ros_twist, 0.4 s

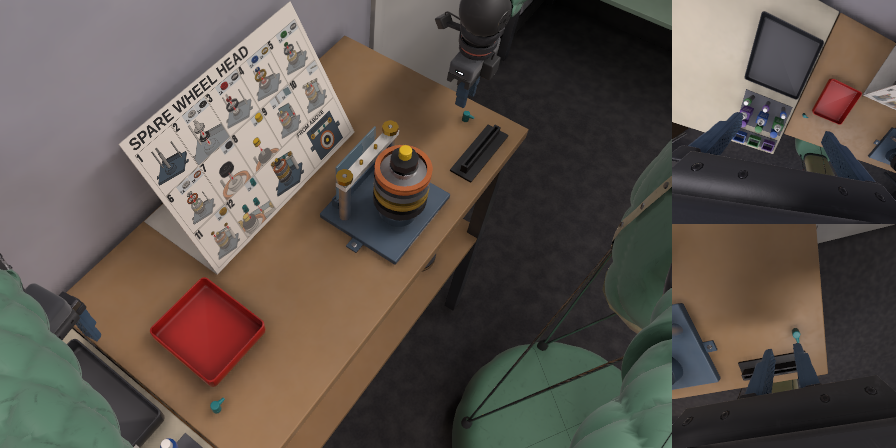R 506 -256 953, 0 0 -100, -13 -99 0, 27. L 708 593 1186, 0 0 -100, 0 -100 0, 110. Camera 298 659 1903, 26 -47 -84, -88 -47 -1

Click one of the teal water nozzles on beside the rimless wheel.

right_twist: {linear: {x: -0.016, y: -0.051, z: -0.096}, angular: {x: 0.01, y: 0.01, z: 0.01}}
right_gripper: {position: 0.027}
left_twist: {linear: {x: 0.001, y: -0.001, z: -0.001}, angular: {x: 0.00, y: 0.00, z: 0.00}}
left_gripper: {position: 0.110}
